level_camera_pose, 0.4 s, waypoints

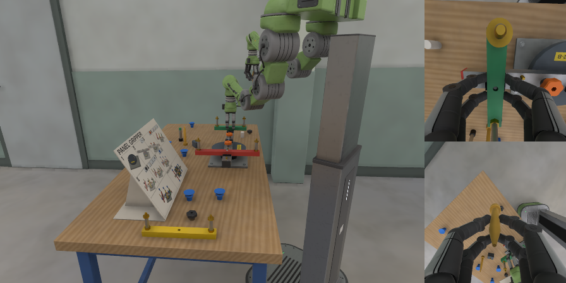R 264 201 1839, 0 100 0, 71 0 -71, 11, tips 19 -13 147, 18 13 147, -18 6 144, -18 -6 144. L 100 441 1519, 0 100 1, -10 1 -99, 23, tips 18 20 145, 18 -19 145, -18 -19 145, -18 20 145. Base. Camera 572, -1 33 94, 100 2 0
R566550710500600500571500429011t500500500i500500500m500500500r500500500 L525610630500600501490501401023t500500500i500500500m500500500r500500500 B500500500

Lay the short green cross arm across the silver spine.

R565551711500600500571500429000t500509496i500486494m500494498r500506497 L525610630500600501490501401008t501474488i500536481m500535481r500464481
